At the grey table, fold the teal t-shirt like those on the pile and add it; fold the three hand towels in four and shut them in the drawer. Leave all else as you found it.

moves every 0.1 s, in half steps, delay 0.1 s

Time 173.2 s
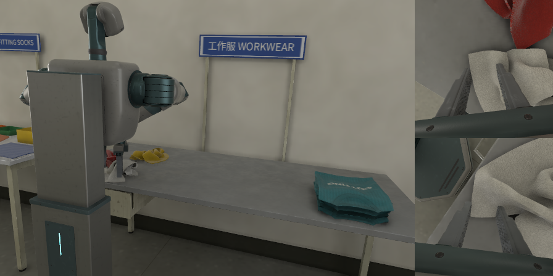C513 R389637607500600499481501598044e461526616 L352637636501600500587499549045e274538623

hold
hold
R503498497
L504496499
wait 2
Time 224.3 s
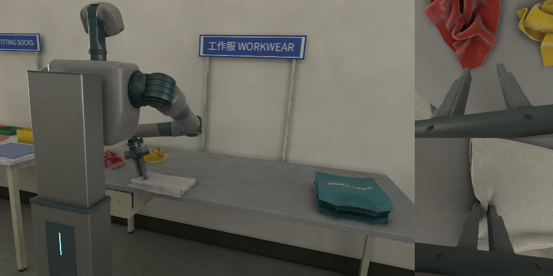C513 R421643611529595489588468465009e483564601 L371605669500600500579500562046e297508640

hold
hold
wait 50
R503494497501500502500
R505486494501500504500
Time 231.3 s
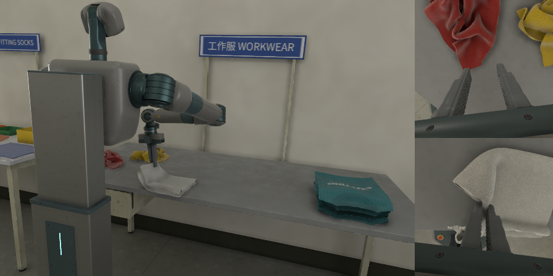C513 R437621605507600497593492464008e517547592 L371605669500600500579500562046e297508640

R555478475508502520500e598500416
R557486474508500520500e595506407
R556496477509500522500e592508397
R556504477509500524500e589506388
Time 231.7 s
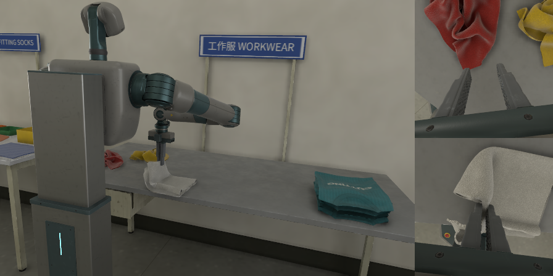C513 R446618601495600502593505464008e533548577 L371605669500600500579500562046e296508640

R554510478509500524500e586502382
R553516476509500524500e577498381
R551518476509500524500
R550522479509500522500
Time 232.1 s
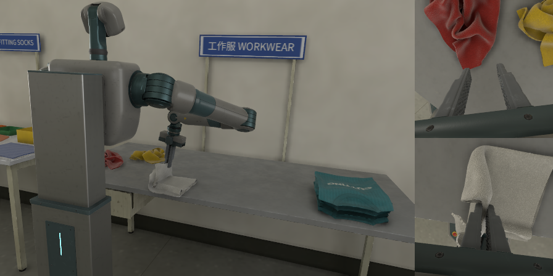C513 R455620598481598507591520465008e547548557 L371605669500600500579500562046e297508640

R546522480509500522500
R540524482508500520500
R537526483508500519500
R533528486507500517500
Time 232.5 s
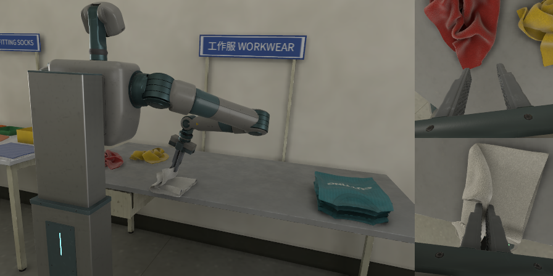C513 R463624595469594512588533466008e555547539 L371605669500600500579500562046e297508640

R531528486507500515500
R528530488506500513500
R524530489506502513500
R520530490503502511500
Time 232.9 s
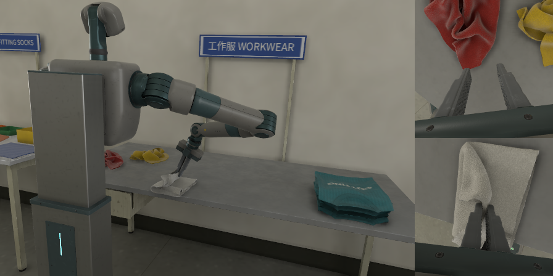C513 R469629593461591515585542467008e558547528 L371605669500600500579500562046e297508640

R518528490503500511500
R516524491505500509500
R513522494504500507500
R511518495504500505500
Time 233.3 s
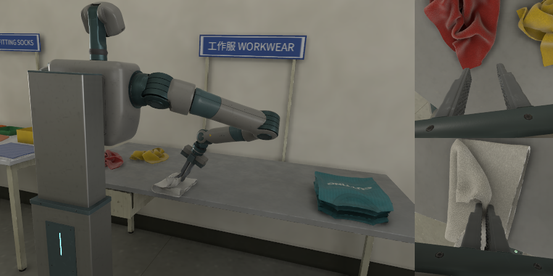C513 R472634591455588517582548468008e558547522 L371605669500600500579500562046e297508640

hold
hold
R499500498501500502500
hold
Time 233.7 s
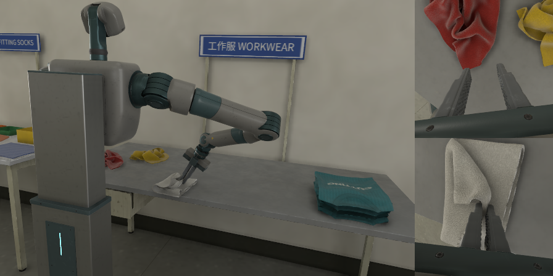C513 R473636591454587518581550469008e559547521 L371605669500600500579500562046e297508640

hold
hold
hold
R498498499500500500512
hold
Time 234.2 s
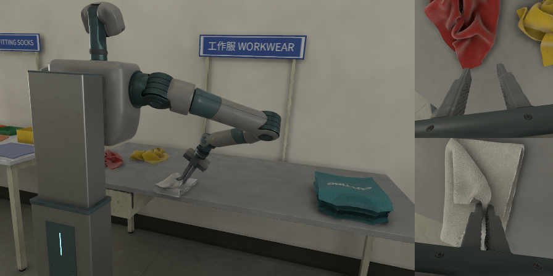C513 R473636591453586518581550469008e559547521 L371605669500600500579500562046e297508640

hold
hold
R503498497499500498506
R508496493498500494500
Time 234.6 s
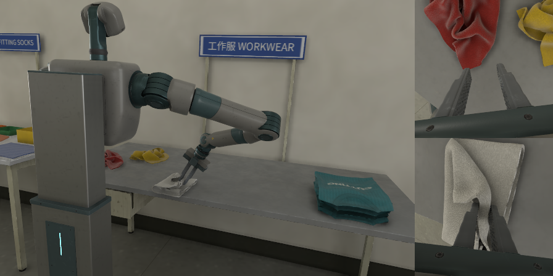C513 R473636591453587518581550469026e559547521 L371605669500600500579500562046e297508640

R516494491497500489509
R524492489493500485500
R529490487492500481500
R535492485491500478500
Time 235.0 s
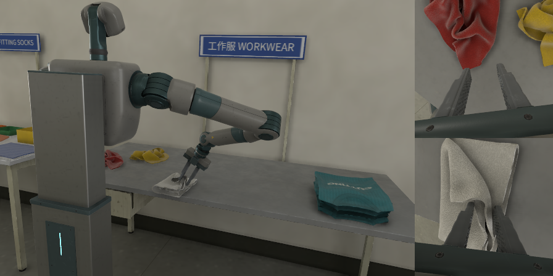C513 R476635590459590516584544467035e559545521 L371605669500600500579500562046e297508640

R537492483491500476504e501486518
R538494482490500474500
R537492485489500472500
R533490486490500474500
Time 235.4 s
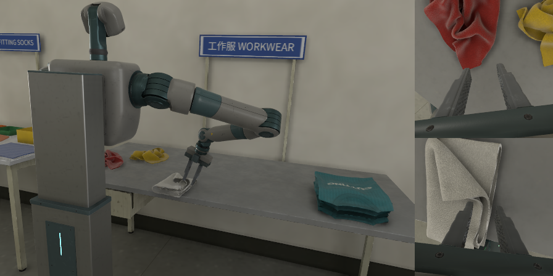C513 R483634587472595511589530465039e559543524 L371605669500600500579500562046e297508640

R530480489491500476504
R527468492491500478500
R524458495492500480500
R518452499493500483500
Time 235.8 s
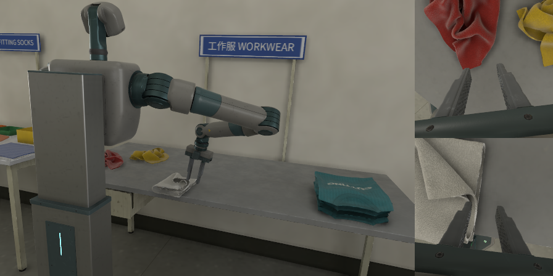C513 R488631586486599506592515464043e559542528 L371605669500600500579500562046e297508640

R515452502494500487500
R511458503497500489500
R508468500497500490503
hold
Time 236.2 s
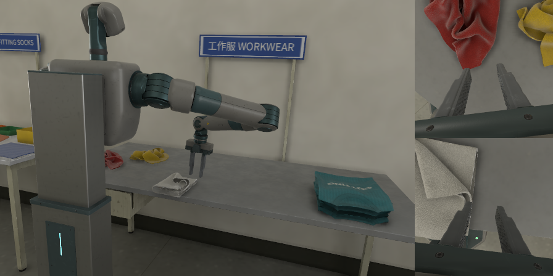C513 R491623586494600503593507464044e559539531 L371605669500600500579500562046e297508640

hold
hold
hold
hold
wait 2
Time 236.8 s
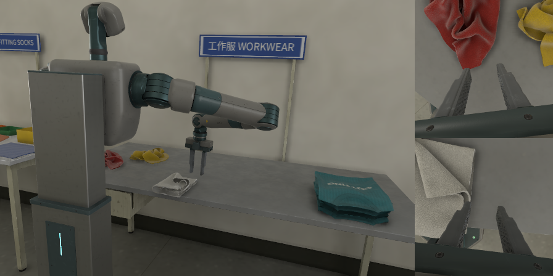C513 R491622586495600502593505464046e559539532 L371605669500600500579500562046e297508640

hold
R496498501
hold
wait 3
R487498504500504500500
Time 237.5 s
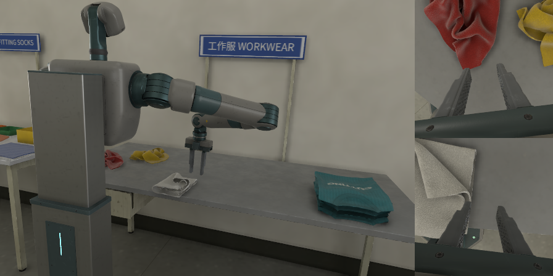C513 R491622586495600502593505464046e559539532 L371605669500600500579500562046e297508640

R474500510500510500505e488506537
R459500516498516499500
R450502521498522499505
R441502526499526496500
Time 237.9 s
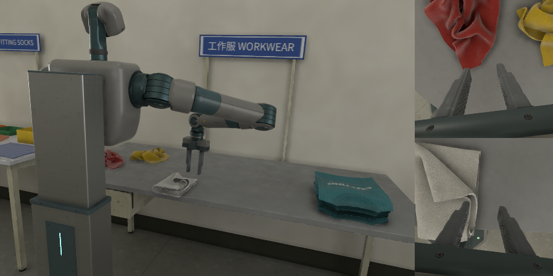C513 R485622589496600502590504456056e556541540 L371605669500600500579500562046e297508640

R437506527499530496506
R437508527499532496500 L499498498
R441510526497534497504
R445514525497534497500
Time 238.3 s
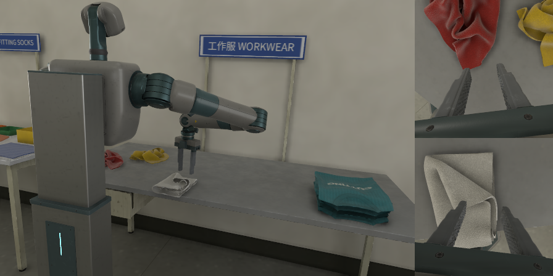C513 R475624594498600501580502440066e550547552 L371605669500600500579500562046e297508640

R451518523499534496500
R458532519499532498500e463534544
R463544515500528500500
R476552509500522500500
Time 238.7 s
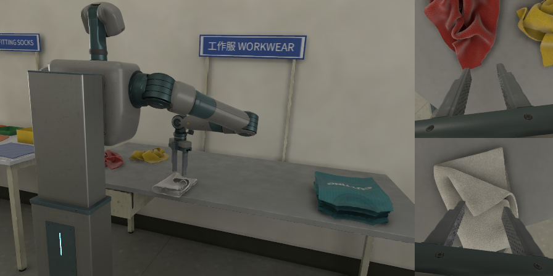C513 R467629598500600500567500426066e543553561 L371605669500600500579500562046e297508640

R487552504502516499500
R494544500
R498536499
hold
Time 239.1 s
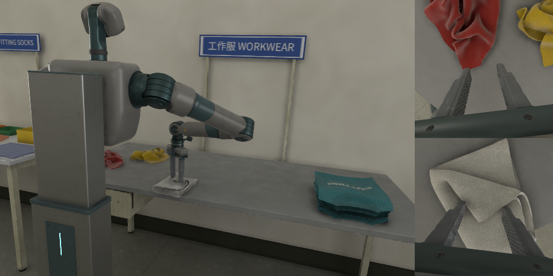C513 R465637599500600500562500421066e540559561 L371605669500600500579500562046e297508640

R501510498
hold
hold
hold
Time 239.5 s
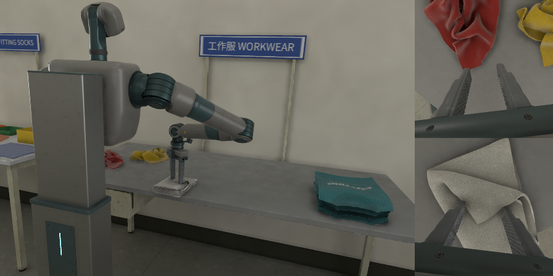C513 R465638599500600500562500421066e540559560 L371605669500600500579500562046e297508640

R499498498
hold
R499500498500500500497
R499504498
R499504498500500500490
R499502498500500500490
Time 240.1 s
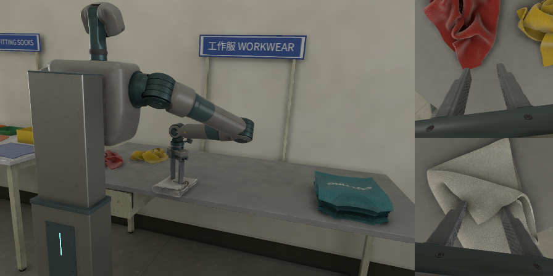C513 R465639599500600500562500421063e540560560 L371605669500600500579500562046e297508640

R499500498500500500503
hold
R499500498500500500490
R500500500500500500490
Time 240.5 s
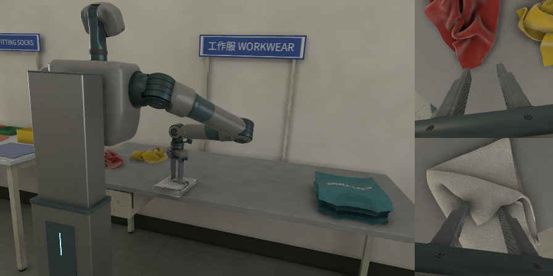C513 R465639599500600500562500421053e540560560 L371605669500600500579500562046e297508640

hold
hold
hold
R501500498500500500492
hold
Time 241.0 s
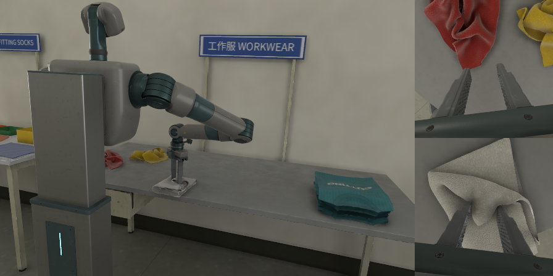C513 R465639599500600500562500421046e540560560 L371605669500600500579500562046e297508640

hold
hold
R499498498500500500492
hold
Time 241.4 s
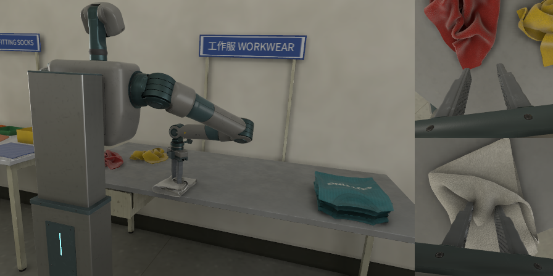C513 R465639599500600500562500421030e540560560 L371605669500600500579500562046e297508640

hold
R499500498
R499500498500500500492
hold
hold
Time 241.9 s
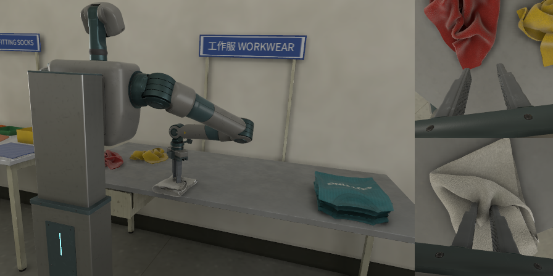C513 R465639599500600500562500421022e540560560 L371605669500600500579500562046e297508640

hold
R499500498500500500491
hold
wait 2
R501498498500500500494
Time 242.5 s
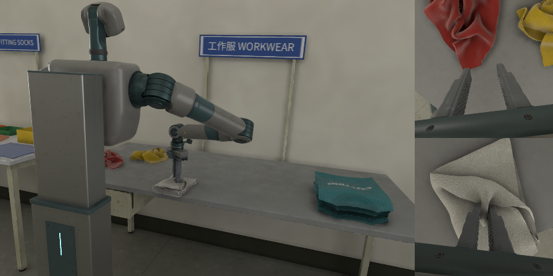C513 R465639599500600500562500421014e540560561 L371605669500600500579500562046e297508640

hold
hold
R499500498
hold
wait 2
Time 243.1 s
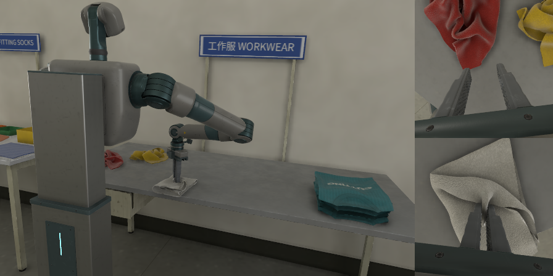C513 R465639599500600500562500421009e540560560 L371605669500600500579500562046e297508640

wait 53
R501500498
hold
hold
R501492498501500502500
R501482498499502504500
R502474499497502505500
R502468501496502507500
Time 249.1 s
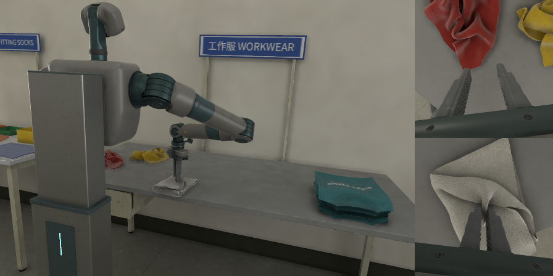C513 R466637598498600499561500421009e541559560 L371605669500600500579500562046e297508640

R506464505496502507500e514472498
R507462504495504510500
R511464503493504511500
R514466506491504513500
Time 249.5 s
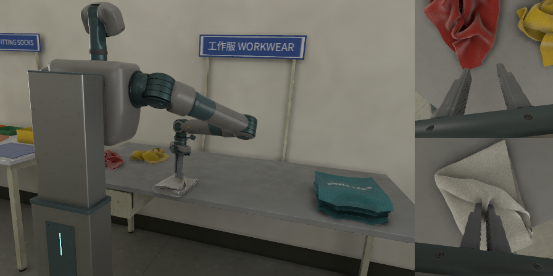C513 R467631599493600496560501420009e544554558 L371605669500600500579500562046e297508640

R517470509488504516500
R522472512487506521500
R529474514485506521500
R532478516486506523500
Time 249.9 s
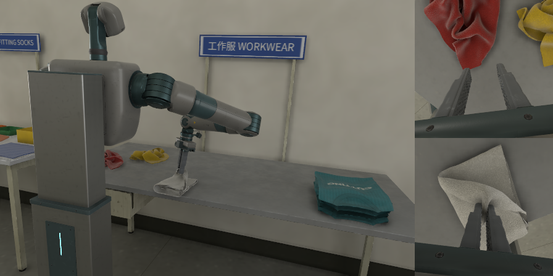C513 R471626602482598489557501418009e547550555 L371605669500600500579500562046e297508640

R532482517486506523500
R532488517486506523500
R532494516486508523500
R530502516486506523500
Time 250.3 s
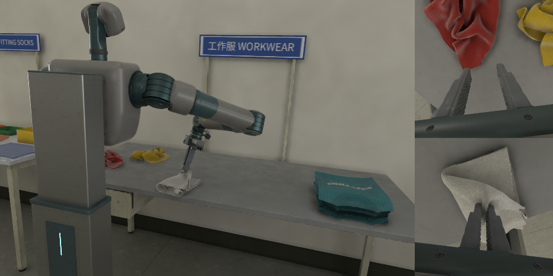C513 R476624605469593482554502416009e550549551 L371605669500600500579500562046e297508640

R527508515484506524500
R527512513485506521500
R524514511485506521500
R522516512487506519500
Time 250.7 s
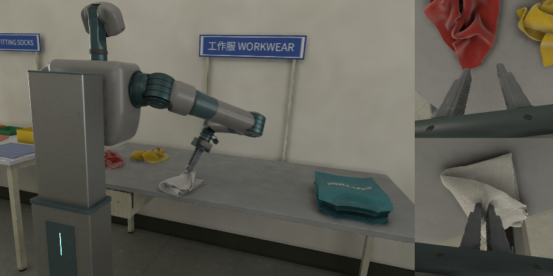C513 R481626607456586475551501414009e549551550 L371605669500600500579500562046e297508640

R520518511486504517500
R519520509488504516500
R517522507489504514500
R514522506491504511500
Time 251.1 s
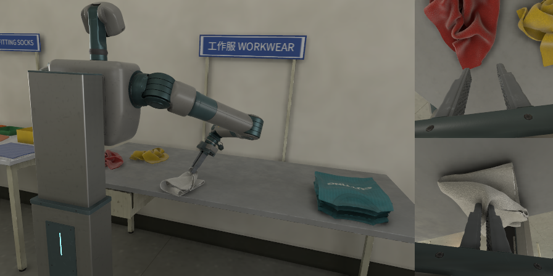C513 R485630609447579469549499413009e547555552 L371605669500600500579500562046e297508640

R510520505492504509500
R507518504494502508500
hold
R502504499
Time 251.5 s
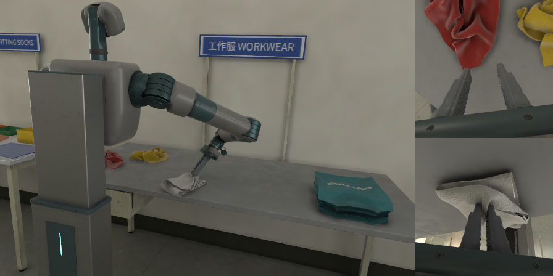C513 R486633610442575467548498412009e545557554 L371605669500600500579500562046e297508640

hold
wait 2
R499500498498500501511
R500502500498500501531
hold
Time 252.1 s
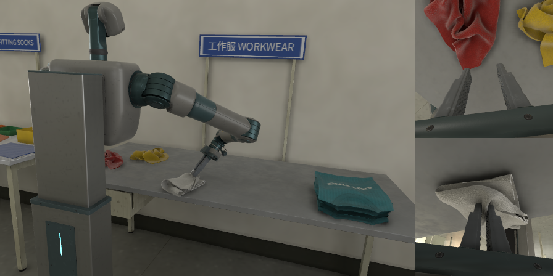C513 R487633610442574466548498412034e545558554 L371605669500600500579500562046e297508640

R499500498500500500520
hold
R499498496500500500515
hold
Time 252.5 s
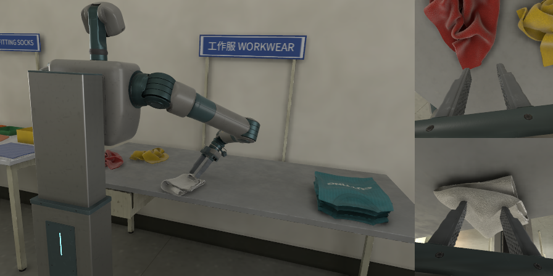C513 R487634611442574466548498412073e545558554 L371605669500600500579500562046e297508640

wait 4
R498498499
hold
hold
R499494498505498496497
R499488498508496493495
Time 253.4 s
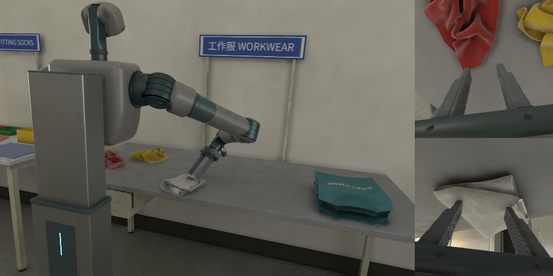C513 R486634610442574466548497412075e545558554 L371605669500600500579500562046e297508640

R502484499512492490500
R502480499514490490497
R502478499517488487500
R500478500519486486497
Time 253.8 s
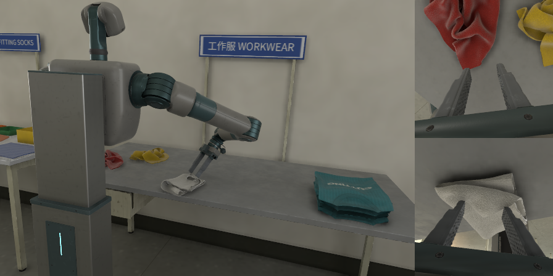C513 R487631611448579469552501415067e547555553 L371605669500600500579500562046e297508640

R500478500522484483500
R498478501524482482496
R498482499525480480500
R498488499525478480500
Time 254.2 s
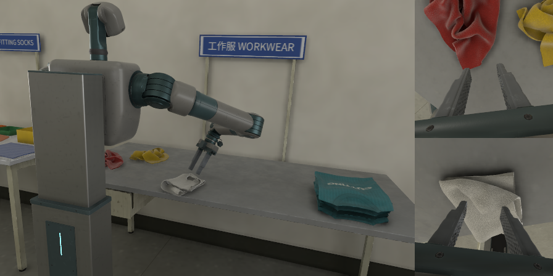C513 R487628611459588475561506421060e549551551 L371605669500600500579500562046e297508640

R495494497523474479500
R492498494518470478495
R487502491516468478500
R483502491516466478497e490490528
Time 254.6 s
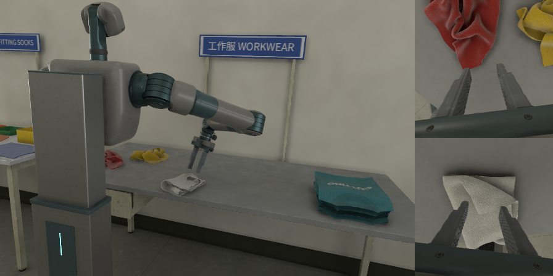C513 R486627610474595482573507432055e549549552 L371605669500600500579500562046e297508640

R480502489515466479500
R478504488514466477500
R478506488514468477500
R480506489515468479495
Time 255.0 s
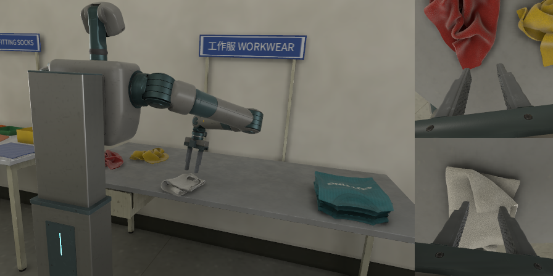C513 R483628609490599487586502449052e547548557 L371605669500600500579500562046e297508640

R485508492513468479500
R490508495513470481500
R495512497510476484500
R498516499509482487500
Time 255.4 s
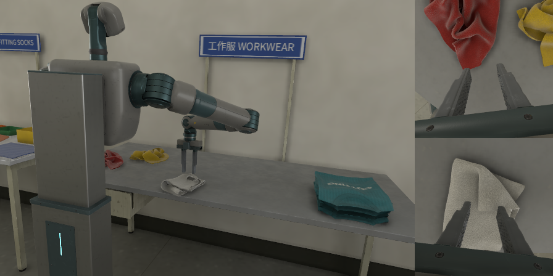C513 R480630608504600494594495465047e544549561 L371605669500600500579500562046e297508640

R499528498
R499538498
R501542498
R499538498500498500500
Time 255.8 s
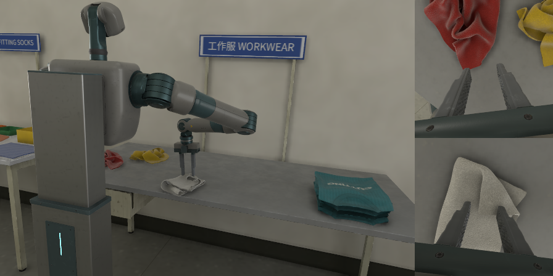C513 R480635608508600497595491471047e543552562 L371605669500600500579500562046e297508640

R499524498
hold
R499502498502500499497
R499500498502500499509
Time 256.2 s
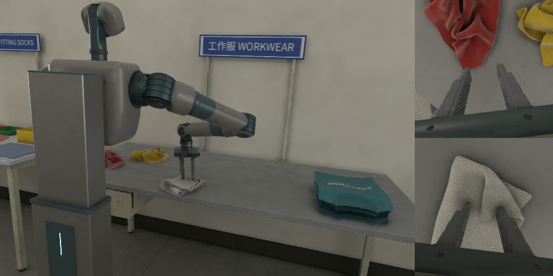C513 R480639608508600497595491471046e542554562 L371605669500600500579500562046e297508640

hold
hold
hold
hold
R501498498500500500494
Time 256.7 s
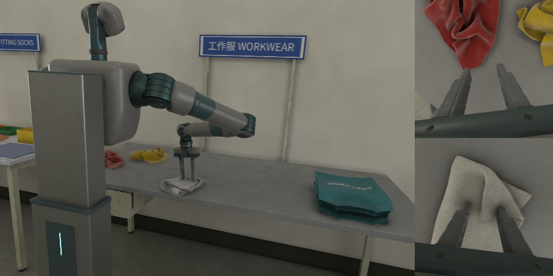C513 R480639608509600498595491471046e542554561 L371605669500600500579500562046e297508640

R505498496499500498490
R505498496
R507500496499500498494
R507500496499500496500
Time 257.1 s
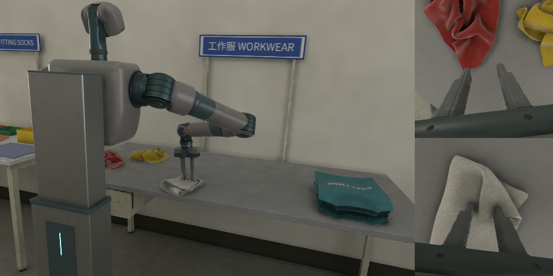C513 R481639608510600498595490471030e542554561 L371605669500600500579500562046e297508640

R507500496499500496496
R507498496499500496500
R507498496499500496494
R507498496498500494500
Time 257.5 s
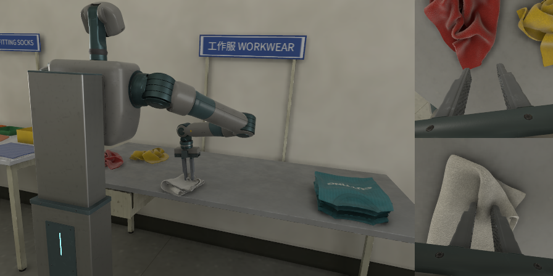C513 R482639607512599497595488472020e542553562 L371605669500600500579500562046e297508640

R505500496498500494496
R505500496498500492500
R507500496498500492494
R507498496497500490500
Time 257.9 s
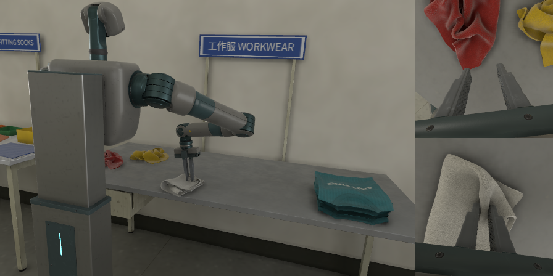C513 R483639607516599496595484472012e541554563 L371605669500600500579500562046e297508640

R507498496497500489500
hold
hold
hold
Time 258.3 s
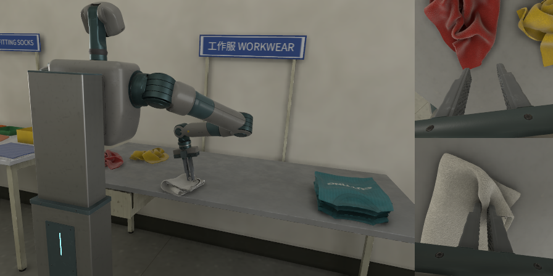C513 R484639607521598494594479472012e539554566 L371605669500600500579500562046e297508640

R501500498500502500494
R501500498500502500494
hold
hold
hold
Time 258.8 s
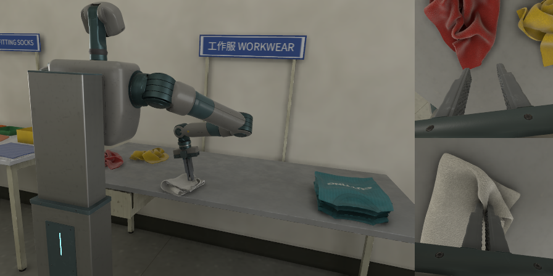C513 R484639607521598494593478471006e539554565 L371605669500600500579500562046e297508640

R499498498500500500490
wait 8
R501502498
hold
hold
